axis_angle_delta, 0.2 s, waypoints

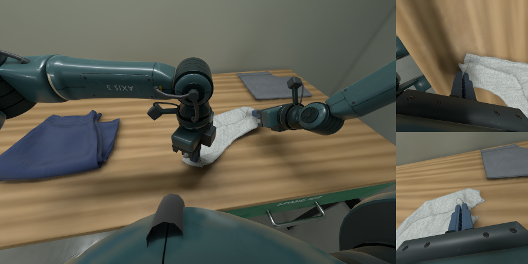R 482 -276 864, 82 15 -55, 18 -98 0, 3. L 339 -39 862, 0 0 -100, 82 -57 0, 3. Base. Head -9 46. Camera 109 -12 1190, 69 -11 -72, -15 -99 0

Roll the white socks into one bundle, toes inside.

right position: 0.5 0.1 1.0; rotation: 0.00 0.00 1.00 2.5; gripper: 0.0
left position: 0.3 0.3 1.1; rotation: 0.00 0.00 1.00 0.5; gripper: 0.3
base: 0.0 0.0 0.0
head: 0.0 -0.2
